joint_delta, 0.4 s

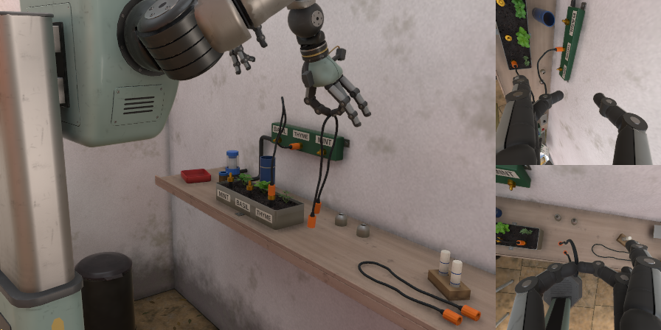R joints 129 34 -117 121 -71 2 -101, 542 -167 1175, 40 -5 -92, 7 -99 8, 0, tips 0 -11 130, 23 78 145, 0 6 132, -23 78 145. L joints 131 53 -110 107 -57 6 -33, 650 209 1314, 61 -31 -73, 78 7 62, 47, tips 0 33 145, 23 -83 144, 0 -31 146, -23 -77 145. Torso joints 837. Base. Camera -374 -875 1349, 65 71 -25, 74 -67 1

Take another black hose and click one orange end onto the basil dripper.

R557500513631499531742500t500507495i500500500m500488492r500501500 L500499500498500500499499t500500500i500495496m500500500r500500500 B500500500
